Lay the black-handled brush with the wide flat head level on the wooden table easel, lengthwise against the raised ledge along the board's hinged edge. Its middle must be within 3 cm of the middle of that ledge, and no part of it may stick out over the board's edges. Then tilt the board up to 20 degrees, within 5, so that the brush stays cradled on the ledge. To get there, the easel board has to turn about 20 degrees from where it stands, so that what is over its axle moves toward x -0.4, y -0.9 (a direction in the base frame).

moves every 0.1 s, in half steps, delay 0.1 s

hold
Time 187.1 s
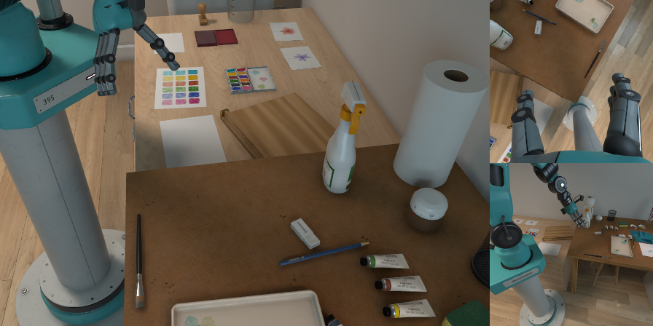C542 R463597409529588463427495432106t500436622i519562623m500562623r481562623

Ri500502499r500502499
Ri500509496r500509496
Ri500512494r500512494
Ri500520488r500520488
hold
Ri500512491r500512491
hold
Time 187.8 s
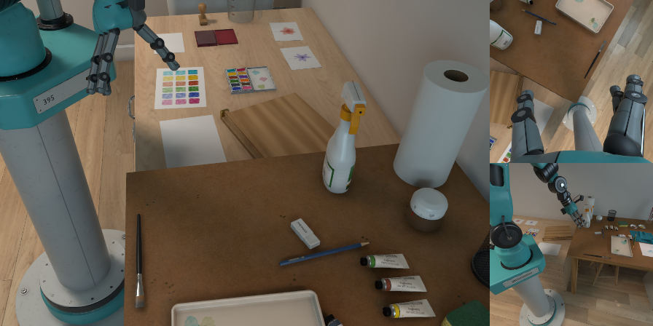C542 R463597410529588463427495432106t500436622i519582612m500562623r481582612

Ri500503497r500503497
hold
R500508489500504500500t500504500m500496500
R498520473500508500500t500507500m500493500
R496534457500514500500t500510500m500490500
R497546445500518500500t500511500m500490500
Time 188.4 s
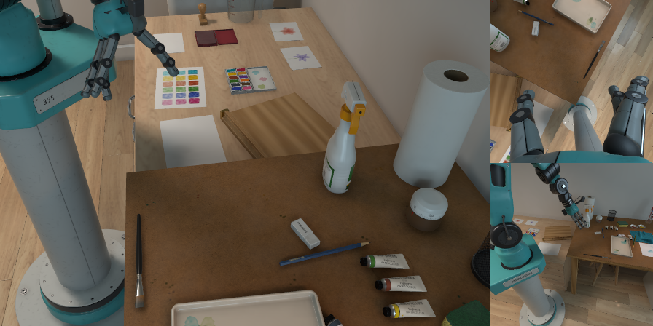C542 R463601404526588461423495437099t500442622i519583611m500556624r481583611

R497558436499522502500t500510499m500489499
R495568430499524502500t500508499m500489498
R495576430500524500500t500506500m500489495
R493580434500524500500t500506499m500490491
R494584437499524502500t500506497m500490488
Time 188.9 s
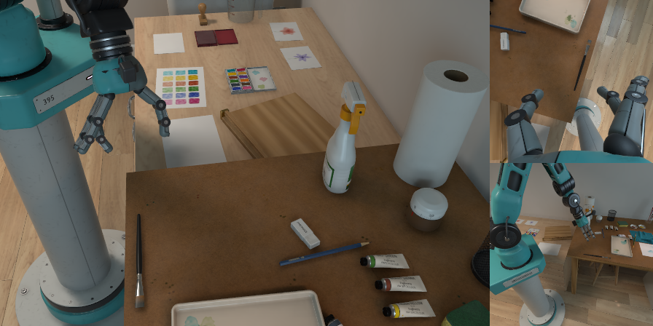C542 R461618387517589457412494453073t500452622i519583611m500540621r481583611

R497586440499524502500t500508494m500490490
R499588445500524500500t500509492m500490494
R499590450500522500500t500509489m500489497
R501584457500520500500t500510490m500493499
R501572468500518500500t500509493m500495500
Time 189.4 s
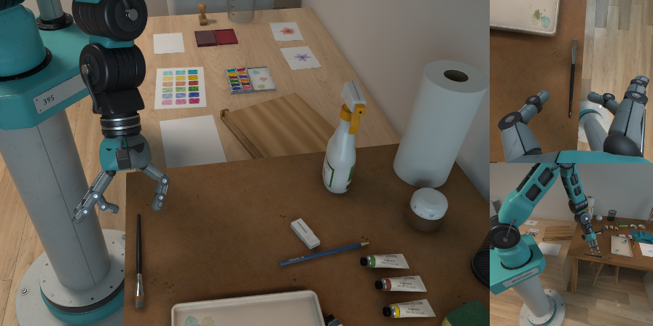C542 R460643371506589454404493474046t500465613i519583611m500525609r481583611

R500554478500512500500t500507496m500496500
R502538486t500506499
R501522492t500506500
Rt500504501
R501500498t500505499i500502498m500495498r500502498
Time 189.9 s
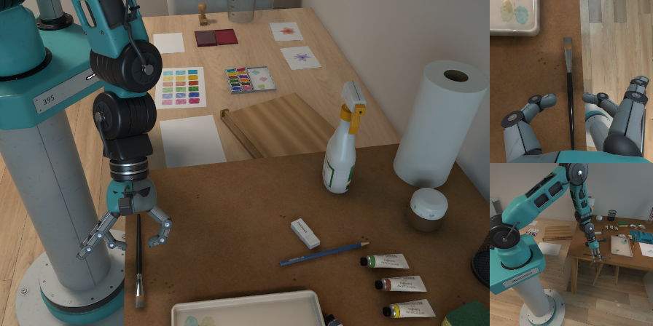C542 R461654367503589454402493481031t500475607i519583611m500520609r481583611

Rt500501500i500503497m500499500r500503497
Rt500503500
R500502500t500504501m500500501
R499506497t500501500i500503497m500499500r500503497
R497508497500502500500t500502499i500502498m500494498r500502498
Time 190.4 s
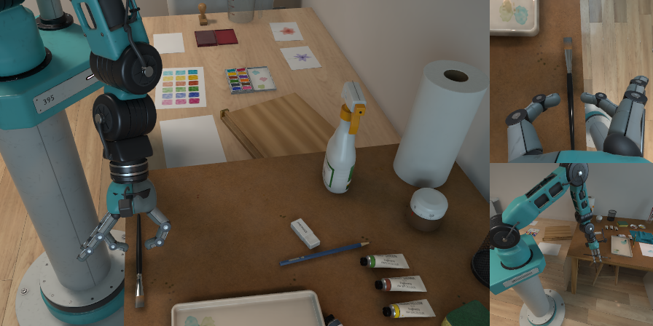C542 R461655366503589454402493481025t500479608i519583611m500518609r481583611

R499510497t500502500i500503497m500499500r500503497
R500512500t500502499i500503497m500498499r500503497
R500512500t500502500m500502501
R500510500
R500510500
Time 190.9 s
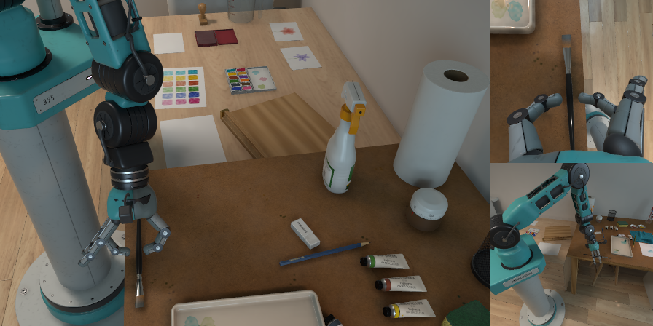C542 R461658366502589454402493482021t500481608i519582612m500516609r481582612

R499512502
R499512502
R500510500
R501510498
R500512500
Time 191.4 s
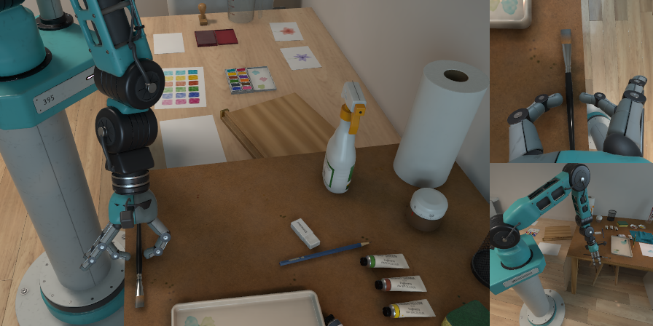C542 R460661366502589454402493482021t500481608i519582612m500517609r481582612

R500512500
R500510500
R500500500
Rt500499502
hold
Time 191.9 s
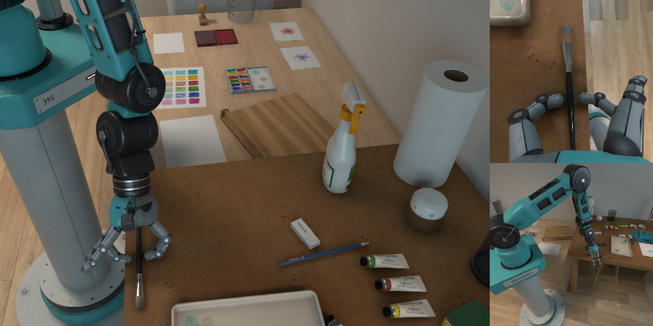C542 R461662366502589454402494482021t500482607i519582612m500517609r481582612

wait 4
R500502500t500501500i500504496m500498500r500504496
Rt500505500m500495500
hold
Rm500495500
R498502499t500503500m500495500
Rt500503500m500495500
Rm500495500
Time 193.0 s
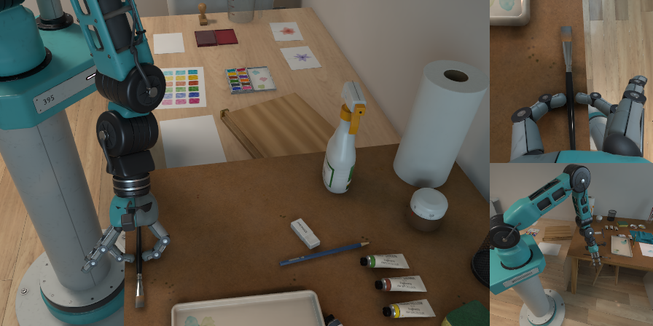C542 R460662366502589454402494482010t500486607i519582612m500510609r481582612

R500502500t500503501m500495500
Rt500499500m500498499
Rt500501499i500503498m500496497r500503498
Rt500503498i500499500m500493495r500499500
Rt500504498i500496503m500493495r500496503
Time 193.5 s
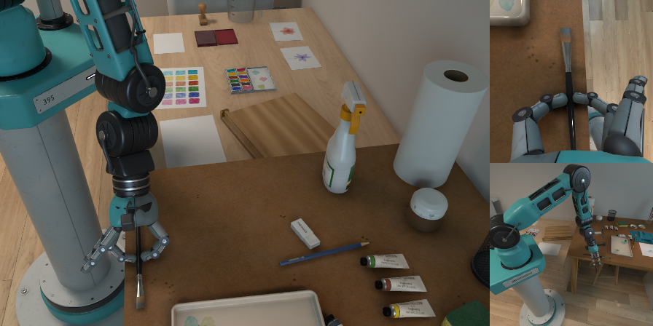C542 R460662366502589454402493482006t500487607i519583611m500508609r481583611

R500500500t500505498i500495504m500492496r500495504
R500494500i500495504r500495504
R500486500t500504498i500494504m500493496r500494504
R500470500t500502499m500495497
R500458500i500498501m500496498r500498501
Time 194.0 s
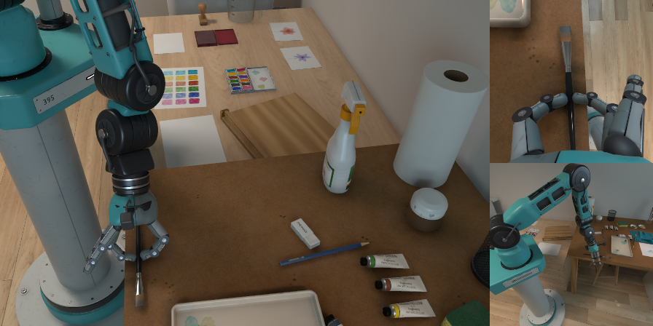C542 R460660366502589454402493482006t500487607i519576617m500508609r481576617

R500470500i500499501r500499501
Ri500499501r500499501
Ri500499500r500499500
Ri500502498r500502498
R503500503
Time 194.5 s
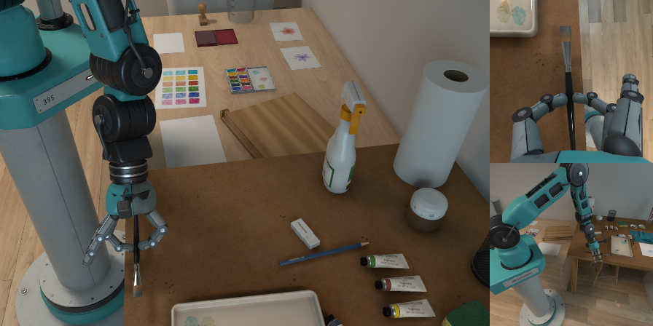C542 R460655366502589454402493482006t500487607i519573618m500508609r481573618

R510496522499498502500i500501500r500501500
R521492543
R532486563502496501500
R537480576501494503500i500502498r500502498
R540480584499494502500
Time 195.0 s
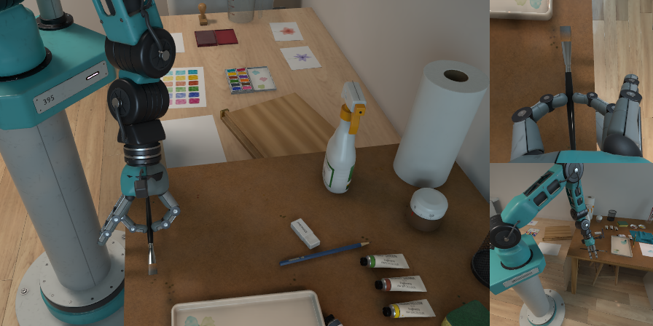C542 R467652380502589454403492479006t500487607i519575617m500508609r481575617

R543486588499494502500
R546492593501494503500
R546500593501494503500
R546502593501494503500
R544500590501494503500
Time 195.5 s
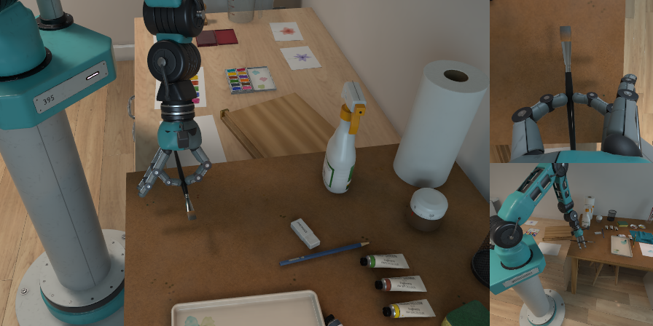C542 R479650405503589454404490473006t500487607i519574618m500508609r481574618

R546500593501494503500
R546502593499494502500
R546500591499494502500
R544500590501492503500
R546500593501492503500
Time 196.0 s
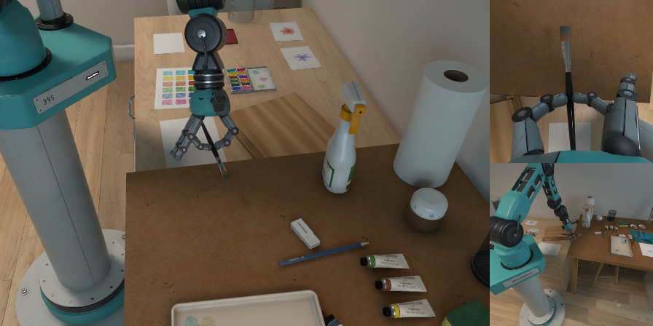C542 R493650433504589455407487467006t500487607i519574618m500508609r481574618

R546502593501492503500
R544506592501492503500
R544512590501492503500
R542526585501492503500
R541542582499494502500
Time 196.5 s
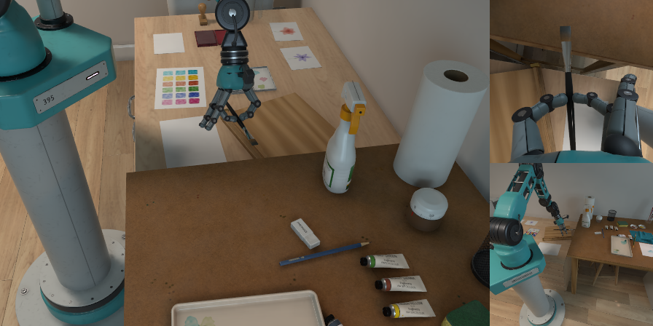C542 R504653456505589455409485460006t500487607i519574618m500508609r481574618

R537556576499494502500
R533564570501492503500
R532570563501492503500
R531576561500494500500
R526572552500496500500
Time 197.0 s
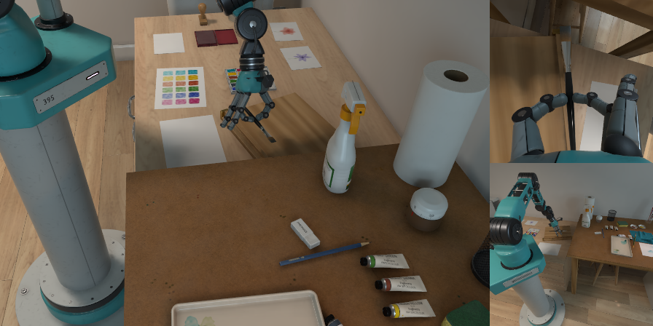C542 R514671475506589455412483455006t500487607i519574618m500508609r481574618

R521562543502496501500
R515548530502496501500
R509534519500496500500
R504518510
hold
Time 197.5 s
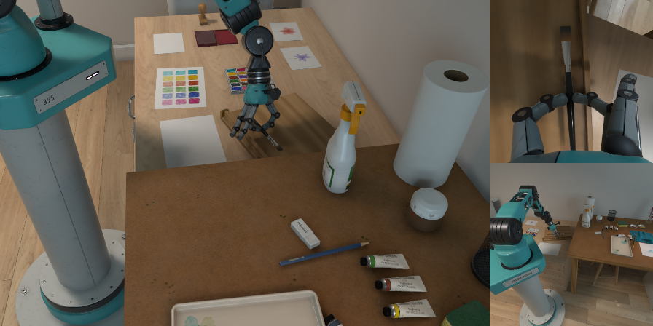C542 R517683483506589455414482452006t500487607i519574618m500508609r481574618

hold
hold
R500502496
R499504493
R499506493
R499506493
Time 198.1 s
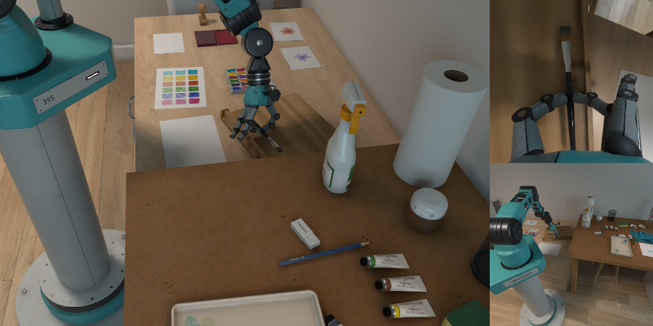C542 R517684482507589455414483452006t500487607i519574618m500508609r481574618

R499506491
R499506493
R500508496
R499510497
R500510500
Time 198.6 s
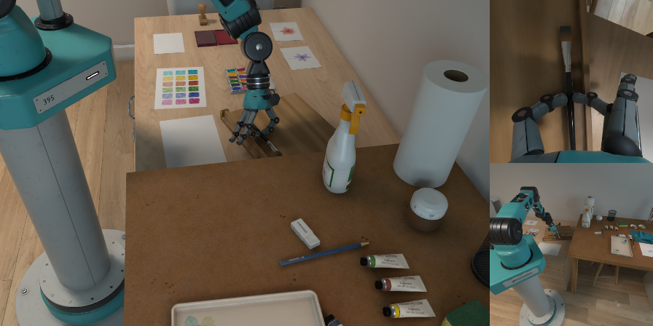C542 R517686480507589455414483452006t500487607i519574618m500508609r481574618

R500512500
R500512500
R500510500
R500500500i500505497m500495497r500505497
Rt500503499i500504497r500504497
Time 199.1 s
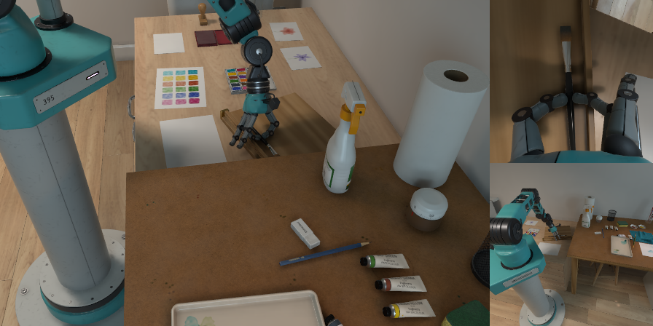C542 R517688480507589455414483452006t500487607i519574618m500508609r481574618

Ri500503498r500503498
hold
Ri500498501r500498501
Ri500499501r500499501
Rm500495498
Rt500501499i500501499m500498499r500501499
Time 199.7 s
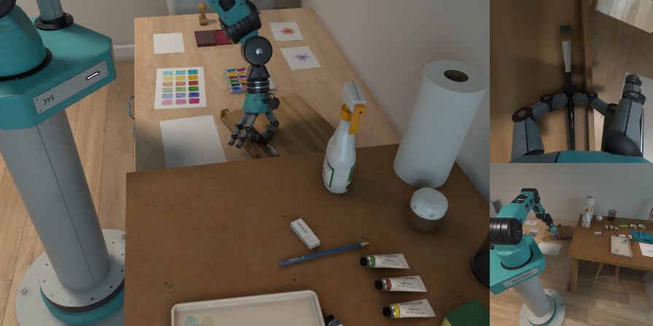C542 R517688480507589455414483452006t500487607i519577616m500508609r481577616

R500498500t500499500i500501499m500501500r500501499
hold
Rt500499500m500501500
Rt500498500m500501500
Rt500497500m500503500
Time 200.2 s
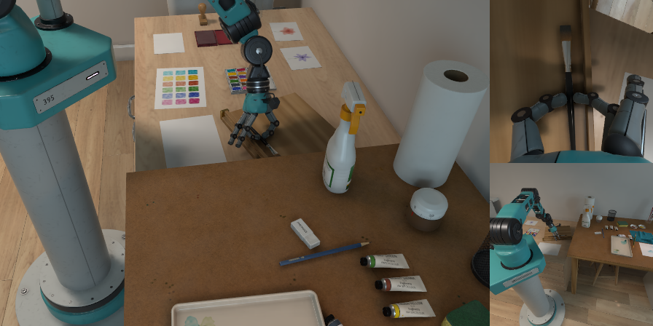C542 R517688480507589455414483452008t500486607i519578615m500509609r481578615

Rt500496500i500504497m500506500r500504497
Rt500498500i500506495r500506495
Ri500507495r500507495
hold
hold
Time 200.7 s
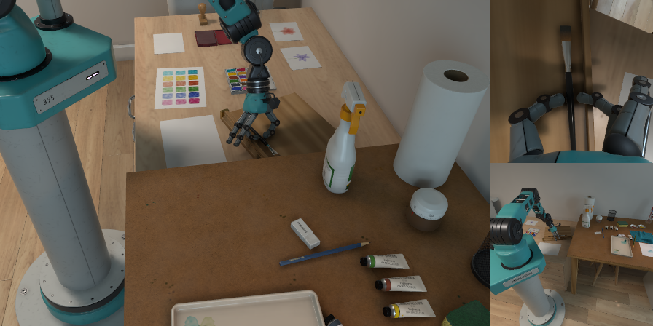C542 R517687480507589455414483452016t500483607i519585610m500514609r481585610

Rm500501500
hold
Rm500501500
Rm500502500
R499490502496492498500t500496500i500501499m500506500r500501499
R497478501492482494500t500494500m500509500
R499482497490478492500m500506500
R498494495490476492500m500502500
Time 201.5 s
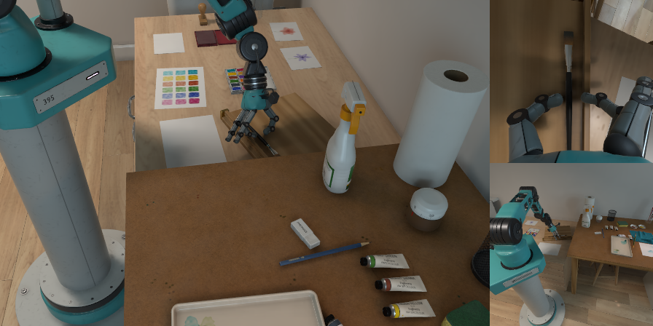C542 R517684480515587453419483444028t500479607i519586609m500521609r481586609

R496500494489476491500
R496502494489474491500
R496502494489474491500t500500501
R498502495490476492500
R498506495493484495500
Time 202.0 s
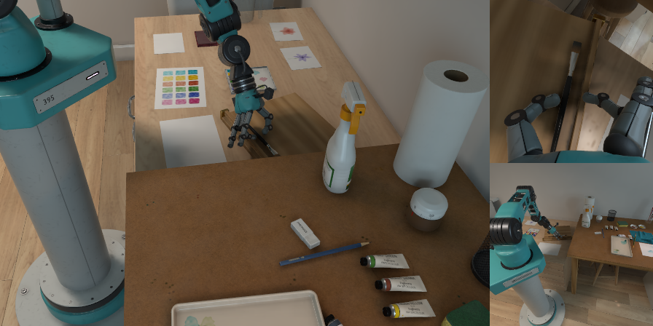C542 R517685478534580450433483428029t500478608i519586609m500521609r481586609

R495508496
R493506495
R490502494
R486502492
R486500492
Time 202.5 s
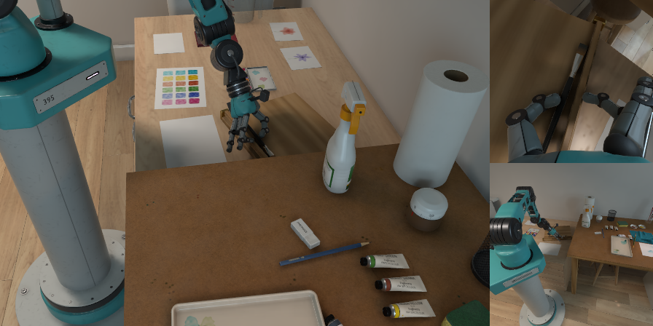C542 R514686477536579450435482426029t500478608i519586609m500521609r481586609

R486500492
R485500494
R490496498
R497492501t500501499
R494492500
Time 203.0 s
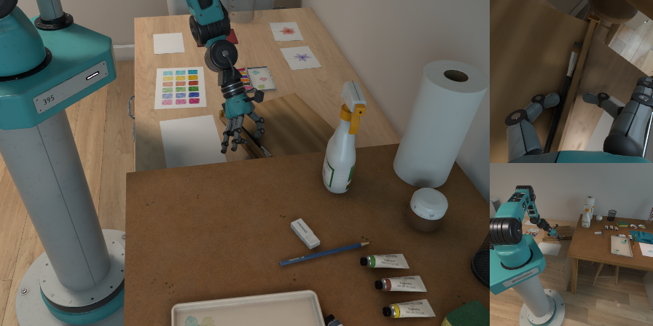C542 R512685476536579450435483426029t500477608i519586609m500521609r481586609

R487492495
R489498495
R494504498
R496506498
R498506499
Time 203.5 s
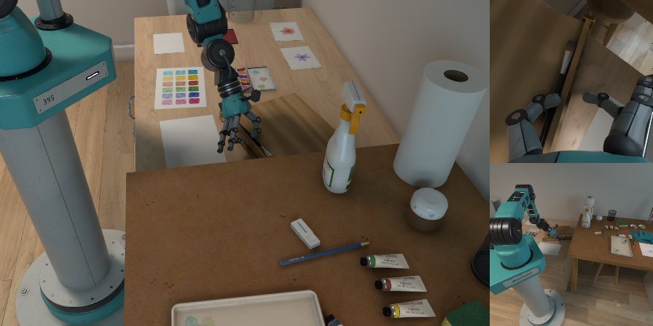C542 R509685475536579450435483426029t500478608i519586609m500521609r481586609

R502504501
R506502502
R507502503
R507502503t500499501
R506498502
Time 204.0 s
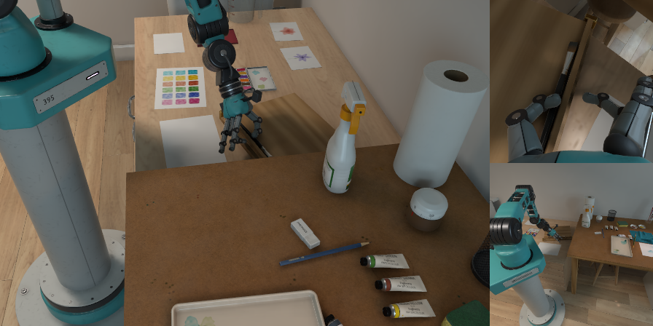C542 R511685475536579450435483426028t500478607i519586609m500521609r481586609

R506496502t500499502
R509498504t500499501
R510504506
R507508505
R500508500
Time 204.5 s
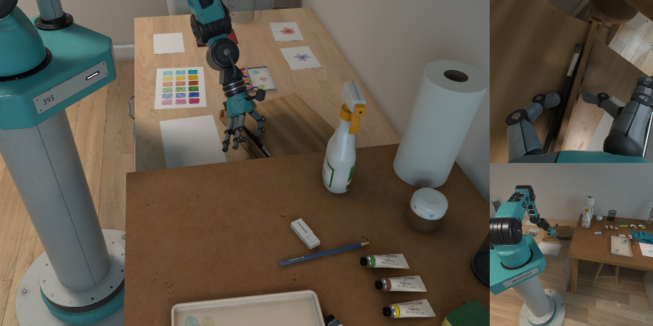C542 R513685476535579450435482426029t500477608i519586609m500521609r481586609

R494504498
R492500494
R494494498
R502488501t500501499
R503480514
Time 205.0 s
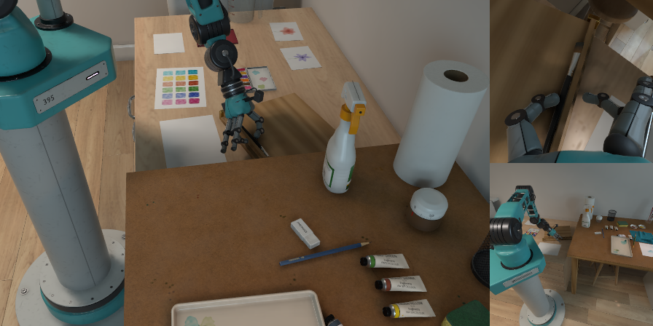C542 R512685476536579450435483426030t500477608i519586609m500521609r481586609

R497474527
R497480523
R499492508
hold
hold
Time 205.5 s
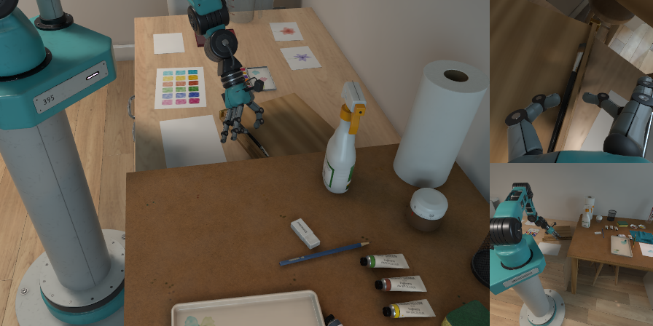C542 R511681480536579450435483426029t500478607i519586609m500521609r481586609

R505488504498494499500t500499500m500501500
R510478508497488497500t500495500m500505500
R513476516496480494500t500491501m500508500
R518478525492472492500t500492500m500508500
R522482535492468492500
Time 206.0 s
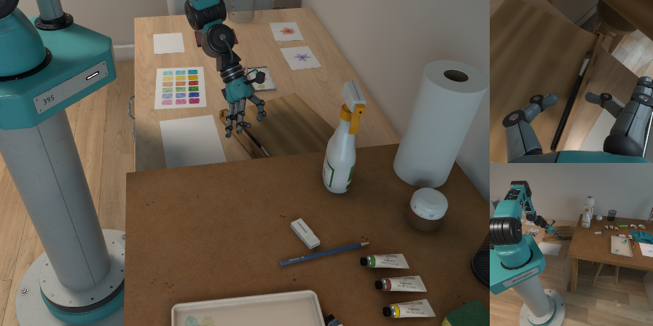C542 R515675485548575454449482416042t500471608i519586609m500528609r481586609

R524484545492466492500
R527488555491464490500
R528494562491464490500
R530500567492464492500
R532502568492464492500
